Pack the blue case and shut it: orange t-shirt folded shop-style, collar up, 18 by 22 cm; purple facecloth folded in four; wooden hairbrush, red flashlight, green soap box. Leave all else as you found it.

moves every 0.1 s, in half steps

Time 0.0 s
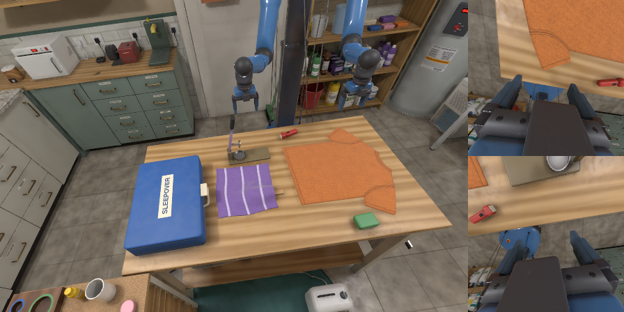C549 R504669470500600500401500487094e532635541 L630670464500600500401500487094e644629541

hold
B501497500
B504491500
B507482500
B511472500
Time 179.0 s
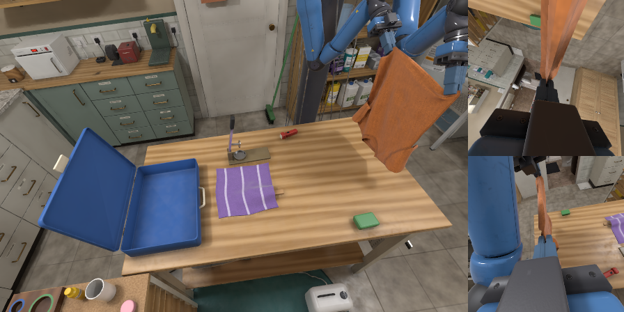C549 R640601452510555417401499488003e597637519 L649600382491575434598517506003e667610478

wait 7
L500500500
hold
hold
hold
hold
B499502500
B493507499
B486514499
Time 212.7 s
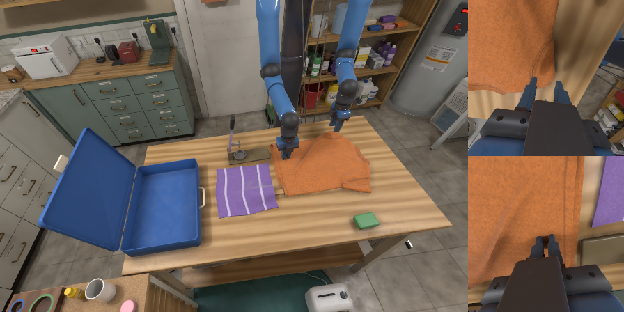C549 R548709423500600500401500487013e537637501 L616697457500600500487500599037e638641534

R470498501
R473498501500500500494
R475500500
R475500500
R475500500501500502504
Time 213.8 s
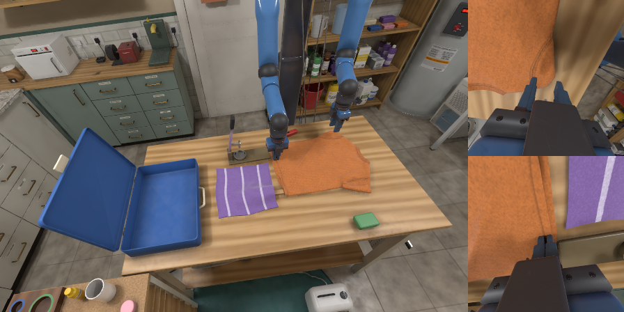C549 R537709423500600501401500487006e534637502 L616697457500600500487500599037e638641534

hold
R501486502497512499504 L498500501
R502474503497526499507 L498502501
R502472503500530500500 L498502501
R503476505500530500500 L498502501
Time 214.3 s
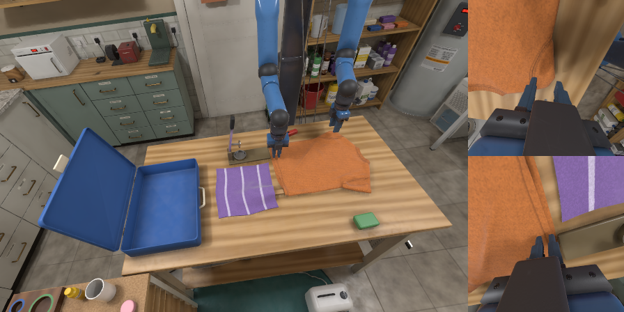C549 R538704424500600499400500506013e534638503 L615698457500600500487500599037e638641534

R501482506500532500500 L498502501
R501488506500532500505 L498502501500500500497
R500490509500534500500 L497502502
R500492516500534500500 L497502502
R499494519500534500500 L498502501
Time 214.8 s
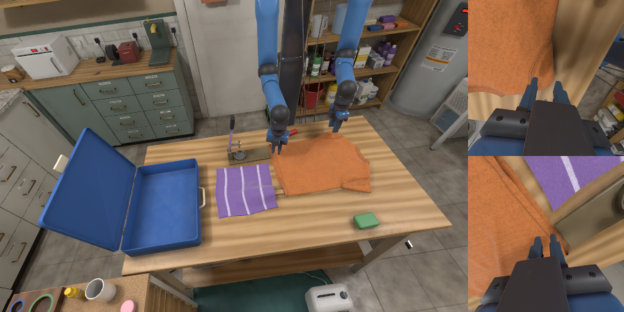C549 R538701426500600499406500534018e534639507 L615698458500600500487500599034e638641534

R500494521500534500504 L498502501
R500494521500534500500 L498502501
R499496523502534499500 L497502499
R498496522500536500500 L497502499
R498496522500536500504 L498502501
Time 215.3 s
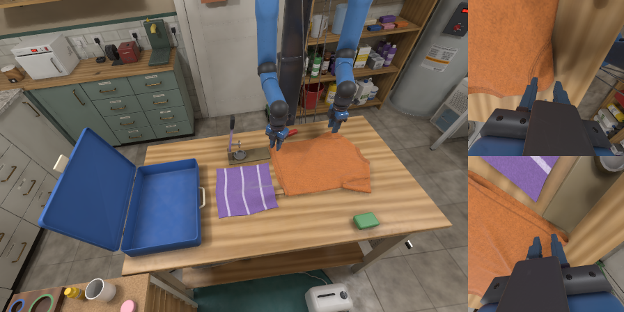C549 R538700433500600499425500566026e534640512 L614699458500600500487500599034e638641534

R499498519500534500500 L497502502
R498498517500534500500 L497502502
R498500517500534500500 L498502501
R497502515500534500500 L498502501
R497504515500534500500 L498502501
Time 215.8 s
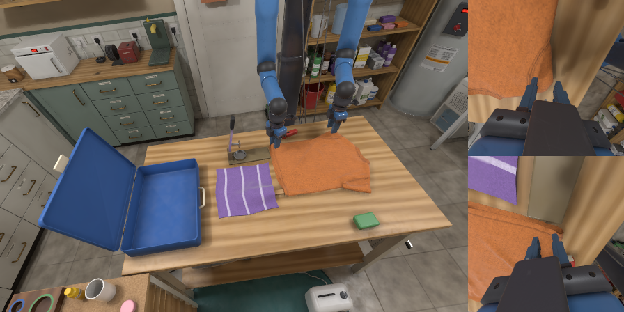C549 R537700437499600499451500587026e534641517 L613700458500600500487500599034e638641534

R498504513500534500500 L498502501
R500504512500534500500 L498502501
R498506513500534500500 L498504501500500500497
R498508513500534500500 L498504501
R499508510500532500500 L498502501
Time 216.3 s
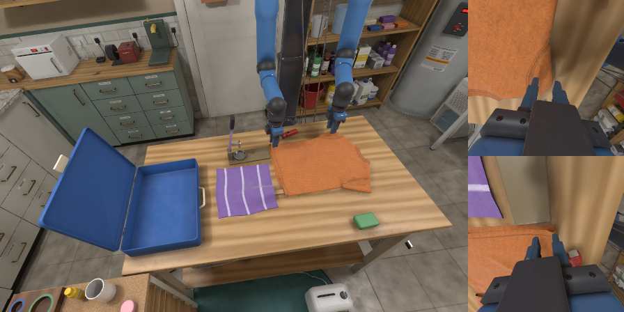C549 R537701441499600500482500598026e534641521 L613701458500600500487500599031e638641534

R498504505500518500500 L498500501
hold
hold
R500500500500500500500
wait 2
R502508503 L501508497
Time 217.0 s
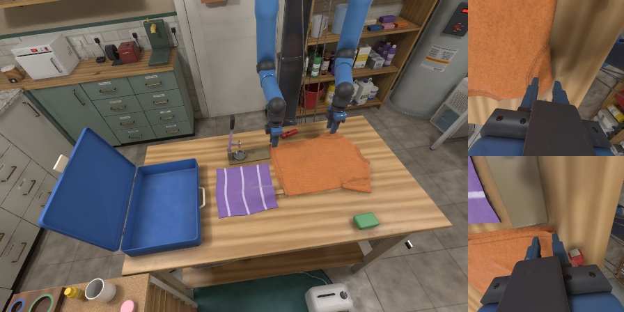C549 R537702441499600499487500599026e534641521 L613701458500600500487500599031e638641534

R505516504 L503516496
R505518504502500499500 L504520495
R502518503 L504520495
R502520503 L503520494
R502518503500502500500 L504518495
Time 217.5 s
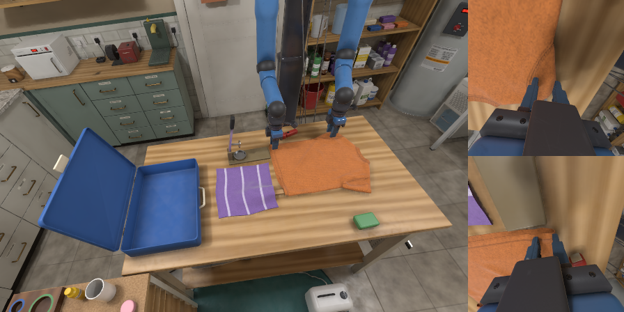C549 R537707442500600500487499599026e534641521 L614707457500600500487500599031e637641533

R502510503
R501502502 L500502500
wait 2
L500500500
R500502500 L500502500
hold
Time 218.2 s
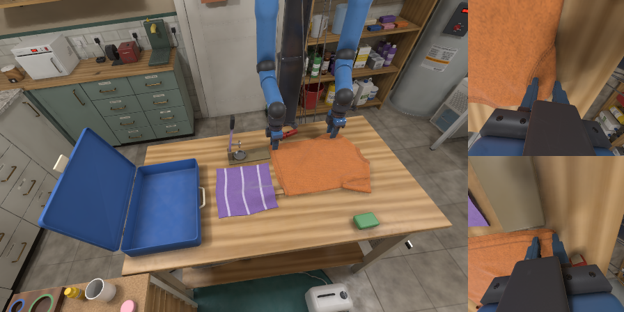C549 R538709443500600500488500599026e534641522 L614708457500600500487500599031e637641533

R500502500 L500502500
R500502500 L500502500
R500502500 L500502500
R500502500 L500504500
R500502500
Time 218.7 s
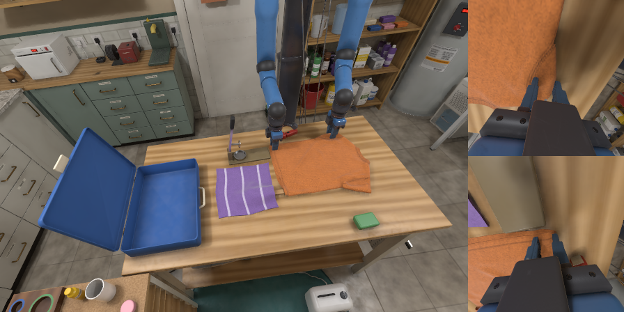C549 R538709443500600500488500599026e534641522 L614708457500600500487500599031e637641532

R500502500
R500502500 L500502500
R500504500500500500494 L500504500500500500494
hold
L500504500501500502494
R500504500
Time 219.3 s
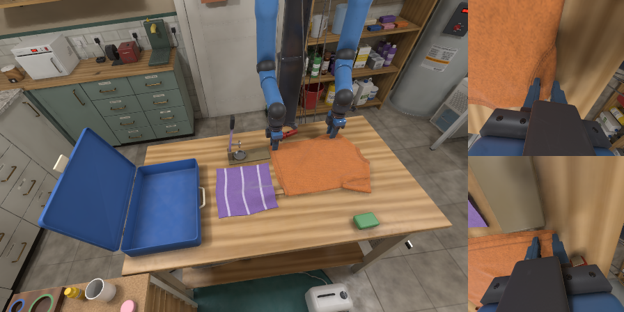C549 R538709442500600500488500599024e534641521 L614709456499600500487500599025e637641532

hold
hold
R500506500502500499495 L501504502502500499493
hold
R501504502500500500495 L500504500500500500493
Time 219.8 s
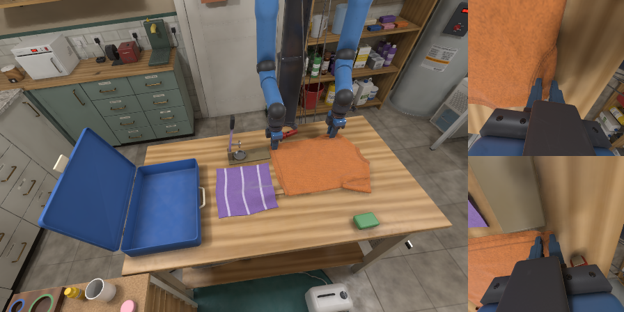C549 R538709442500600500488500599011e534641521 L614709456500600500487500599013e637641532

hold
R499506503502500499497 L501504502502500499496
hold
R499504503500500500495
hold
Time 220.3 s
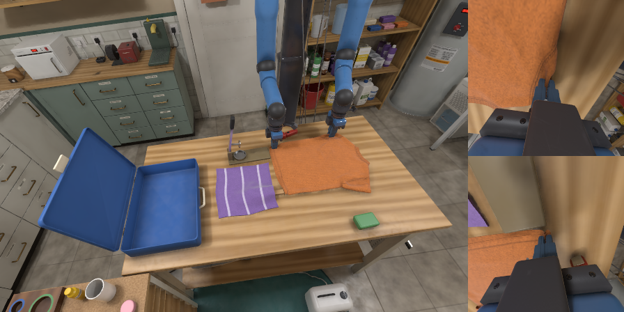C549 R538709442500600499488501599003e534641522 L614709456500600500487500599007e637641532

R500506500
hold
L500506500
L500506500500500500495
R498504501
L500504500
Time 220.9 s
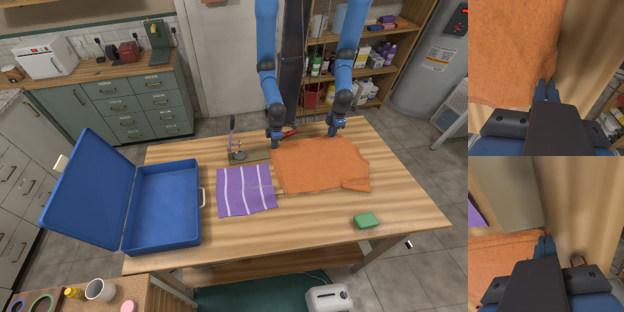C549 R538709442500600500488501599003e534641522 L614709456500600499487501599005e637641532

hold
R501506502
hold
hold
hold
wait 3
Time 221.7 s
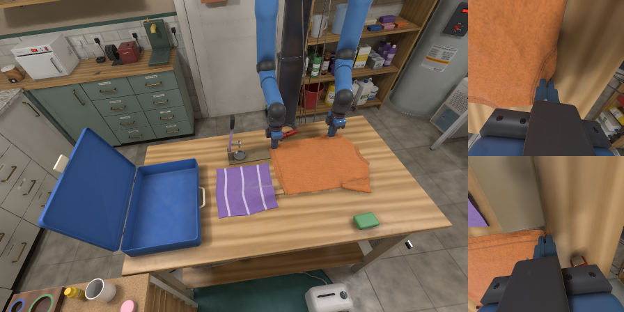C549 R538709442500600499488501599003e534641522 L614709456500600500487500599004e637641532

R499490503 L502496503
R502476503 L501488506
R502470503503500501500 L502484508
R503470505 L503484510502502499500
R503474505 L503486510
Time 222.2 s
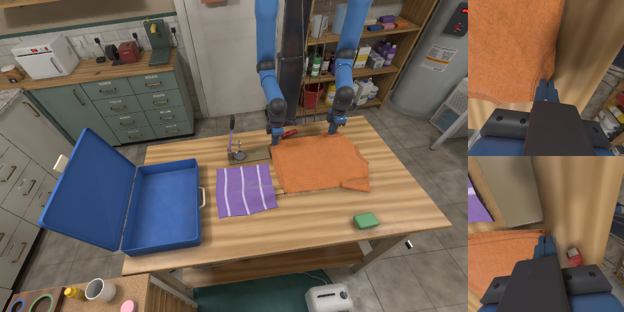C549 R538703443500600501488499599003e534641522 L614705458500600500488500599004e638641534

R504480507 L503488510
R505484509 L504490511
R505484509 L503492514
R504486511 L505494518
R506488515 L505494518
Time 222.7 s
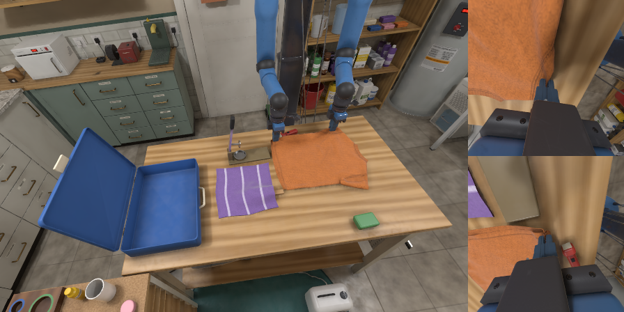C549 R540699446500600501488499599003e533641525 L616703462500600500488500599004e639641538

R507492517 L505496520
R505494518 L505498520
L503498514
R502498503
hold
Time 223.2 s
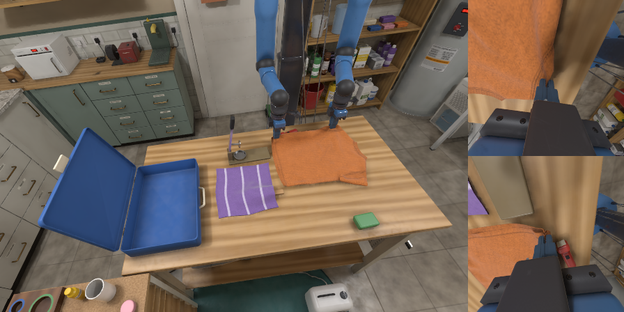C549 R541697449500600501488499599003e533641528 L616702466500600500488500599004e640641542

hold
hold
L500500500
R500500500
L500498500
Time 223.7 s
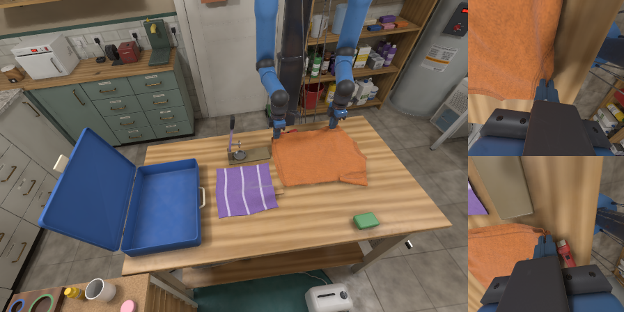C549 R541697449500600501488499599003e533641528 L616702465500600500488500599004e640641541

R500498496502498499500 L500490496
R501496493504498500500 L501480490
R501498490505500502500 L501478486
R500498488505500502500 L500480484
R500498491504500500500 L500482484500498500500
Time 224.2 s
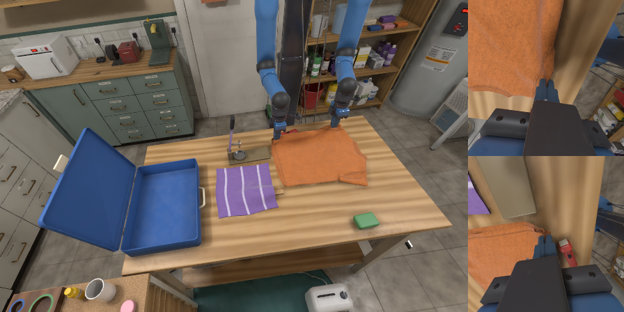C549 R541697446499600505487495599003e534641524 L616697462500600500488500599004e639641539

R501498490504500500500 L502484483501498502500
R501500490507500501500 L503486480503500501500
R500500491510500501500 L502486478505500502500
R500502488513500502500 L502488476507500501500
R500504488513500502500 L502490471507500501500
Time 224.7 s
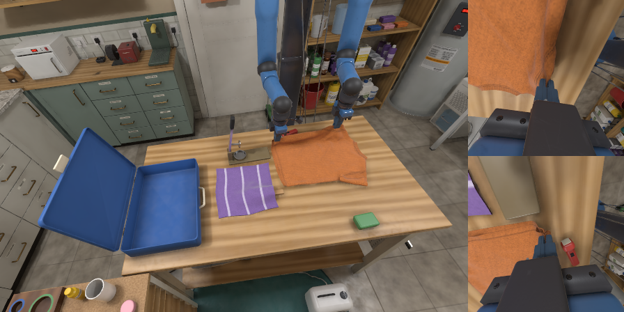C549 R541697443498599514487486598003e534640516 L617694456499600505487495599004e637641532

R500506488512500500500 L503492469507500501500
R501506490512500500500 L502494471507500501500
R501504490511500503500 L502494471507500501500
R500504491511500503500 L502496471508500502500
R500506491513500502500 L503500473510500501500
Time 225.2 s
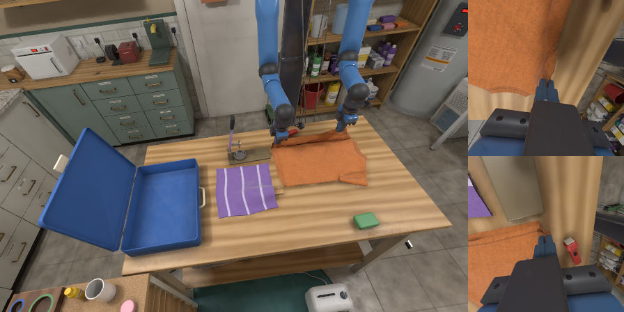C549 R541699441497597523487476596003e535639507 L617693448498599511487488598004e635638520

R501506490514500501500 L501504474512500500500
R501506490514500501500 L500508472513500502500
R500508491513500502500 L502510471513500502500
R500508491513500502500 L501512474513500502500
R502508492514500501500 L501512477513500502500
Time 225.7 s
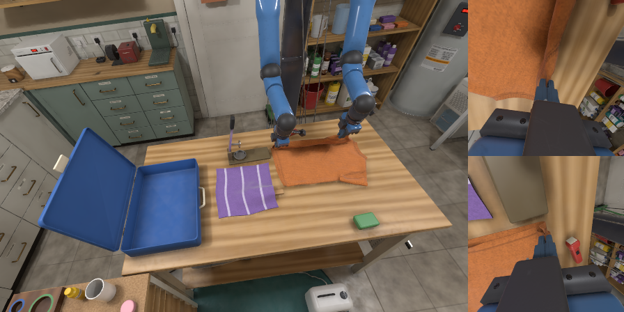C549 R541701438496593536488464592003e536635496 L618695441497597524487476596004e634633506

R502508492514500501500 L502512478512500500500
R501508493513500502500 L502514478512500500500
R501508493514500501500 L503516480513500502500
R501508493517500502500 L502516483513500502500
R500508491515500503500 L500518484513500502500
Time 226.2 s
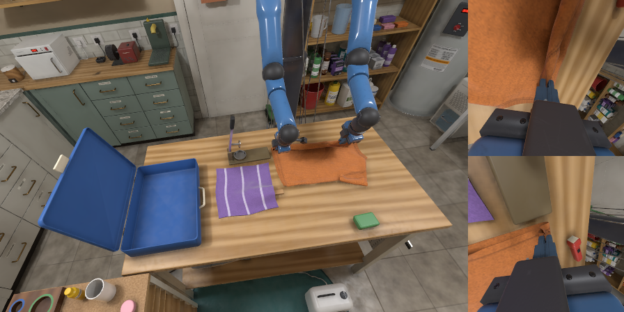C549 R541704436494586551489449585003e538629483 L618700435495593537488463592004e633625491

R501508493515500503500 L501520486513500502500
R501508493513500502500 L501518490510500501500
R502506495510500501500 L500516491507500501500
R501504497509500500500 L502512495507500501500
L502504499
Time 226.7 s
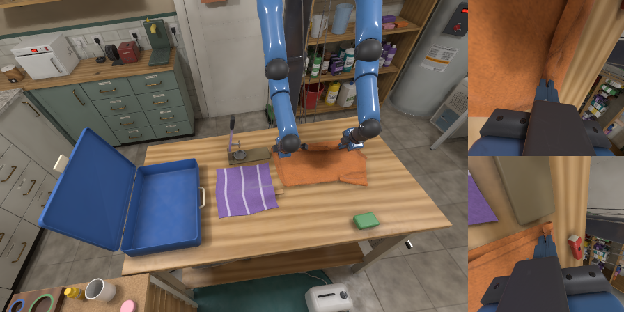C549 R542706434493580560489440579003e539618468 L619704432494589545488455589004e631609473

R500500500503500501500
R499500503501500502500
R501496502
hold
hold
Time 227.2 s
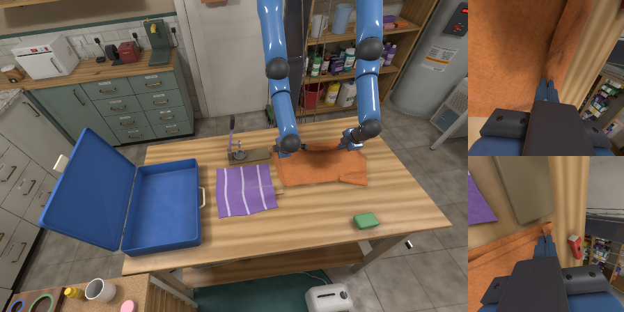C549 R542706435493580560490440579003e539617467 L619705433494589545488455589004e631607472

hold
R498500505 L498500505
R498498513 L499498514
R499496514 L499496519
R500494512500500500517 L500494516502500499518
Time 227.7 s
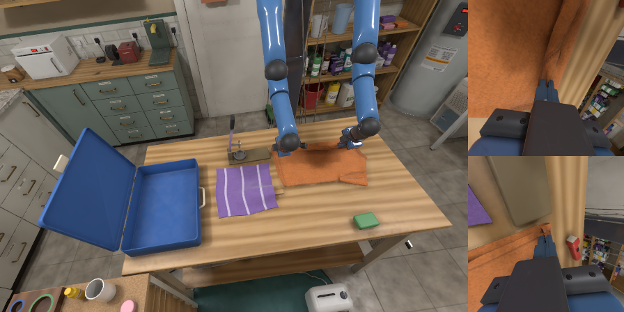C549 R542706436493580560490440579003e539621471 L618704434494589544488455589004e631615479

R499494507 L499496510
R498496501 L500498504
R499498498
R499498498498500501500 L500498500498500501500
R502496499 L500498500
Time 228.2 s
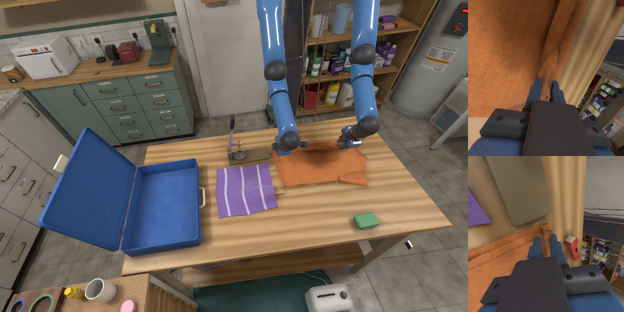C549 R541705437492580559490441580020e539623474 L618704435494589544488455589022e632617481

R502496499497500499500 L500498500497500499500
R500498496495500498500 L500498496495500498500
R501500493490500499500 L501498490491500500500
R501498486487500498500 L503496485488500500500
R502498478486500499500 L502496478487500498500
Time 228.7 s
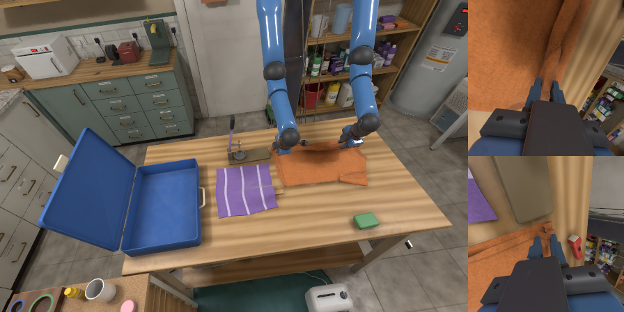C549 R542704434494585552489448584020e538625477 L619703433495593537488462592022e632620485

R503498473486500499500 L501496474487500498500
R503496469486500499500 L501494469486500499500
R503496464486500499500 L503494469486500499500
R503496464486500499500 L503496469487500498500
R501496465485500497500 L503494469487500498500
